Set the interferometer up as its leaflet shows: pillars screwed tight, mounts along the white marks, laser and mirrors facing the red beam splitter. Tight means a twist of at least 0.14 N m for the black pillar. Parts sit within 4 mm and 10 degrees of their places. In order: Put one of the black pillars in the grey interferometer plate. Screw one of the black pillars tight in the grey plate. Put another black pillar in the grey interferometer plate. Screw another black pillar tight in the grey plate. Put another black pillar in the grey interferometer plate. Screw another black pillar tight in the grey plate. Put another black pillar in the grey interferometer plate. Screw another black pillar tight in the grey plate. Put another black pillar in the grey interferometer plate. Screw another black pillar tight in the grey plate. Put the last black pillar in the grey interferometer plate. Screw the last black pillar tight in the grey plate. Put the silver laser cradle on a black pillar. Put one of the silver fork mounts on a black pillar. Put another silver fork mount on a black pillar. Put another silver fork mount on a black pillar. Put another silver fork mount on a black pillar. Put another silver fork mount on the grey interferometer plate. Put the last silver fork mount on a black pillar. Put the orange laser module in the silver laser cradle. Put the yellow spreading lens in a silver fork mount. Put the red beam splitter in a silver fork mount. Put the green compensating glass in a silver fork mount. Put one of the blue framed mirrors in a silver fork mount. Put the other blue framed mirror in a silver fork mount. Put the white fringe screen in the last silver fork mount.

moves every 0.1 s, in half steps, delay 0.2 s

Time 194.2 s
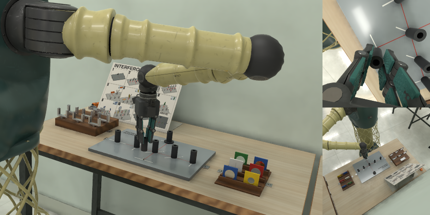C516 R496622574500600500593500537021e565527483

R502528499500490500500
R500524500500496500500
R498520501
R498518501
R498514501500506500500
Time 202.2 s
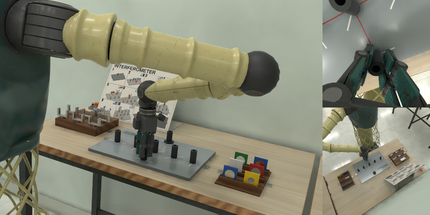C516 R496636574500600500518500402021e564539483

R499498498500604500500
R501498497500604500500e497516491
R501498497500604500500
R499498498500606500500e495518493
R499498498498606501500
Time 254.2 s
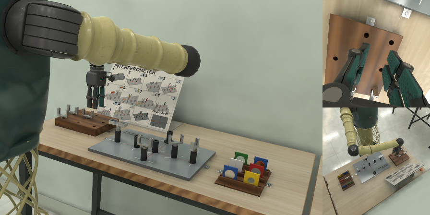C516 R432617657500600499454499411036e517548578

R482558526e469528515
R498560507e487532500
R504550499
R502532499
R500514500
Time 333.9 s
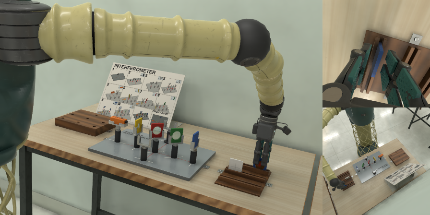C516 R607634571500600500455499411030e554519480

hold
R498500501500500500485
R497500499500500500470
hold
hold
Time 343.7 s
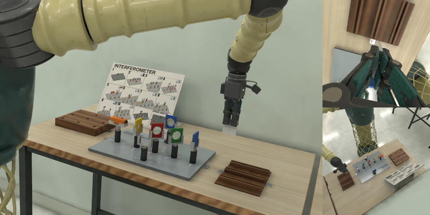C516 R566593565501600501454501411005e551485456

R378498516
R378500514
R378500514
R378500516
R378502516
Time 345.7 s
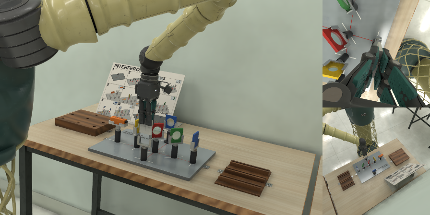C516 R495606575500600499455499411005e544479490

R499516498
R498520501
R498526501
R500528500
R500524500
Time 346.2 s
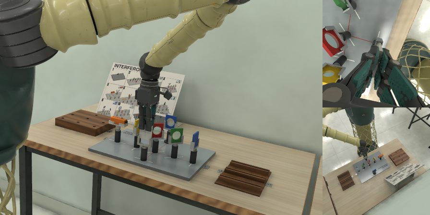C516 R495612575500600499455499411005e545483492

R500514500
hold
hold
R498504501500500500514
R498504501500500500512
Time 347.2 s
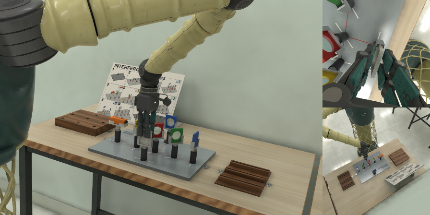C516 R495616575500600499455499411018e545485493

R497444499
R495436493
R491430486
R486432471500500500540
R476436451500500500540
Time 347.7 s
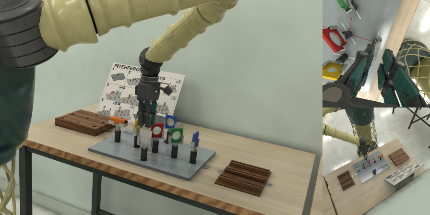C516 R495602573500600500455500411018e544476486

R469442437500500500540
R464446428498500501540
R464454430498500501540
R467460437498500501538
R474468450e499488456
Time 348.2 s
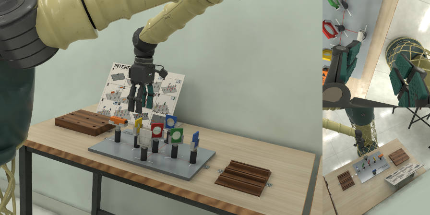C516 R487585558500600500455500411086e543466469

R483476464
R490486478
hold
hold
R498500501
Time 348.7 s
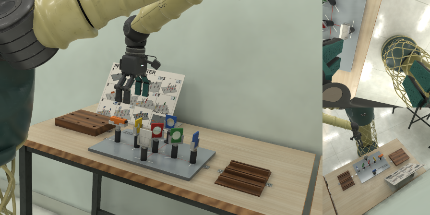C516 R482579548500600500455500411112e543464461

hold
hold
hold
hold
hold
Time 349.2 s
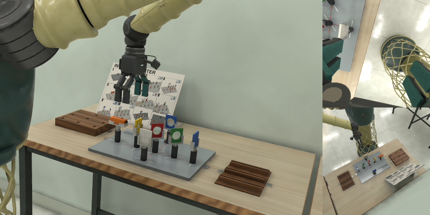C516 R482579547500600500455500411112e543464461

hold
hold
hold
hold
hold
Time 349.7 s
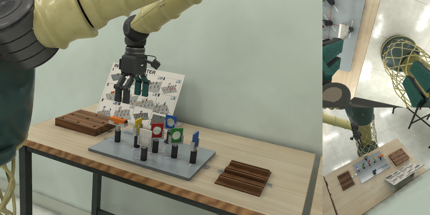C516 R482579548500600500455500411112e543464461

hold
hold
hold
hold
hold
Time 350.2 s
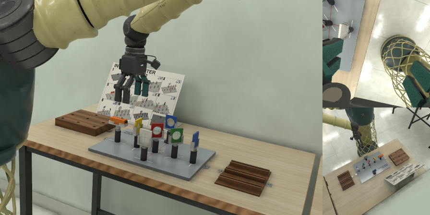C516 R482579548500600500455500411112e543464461

done
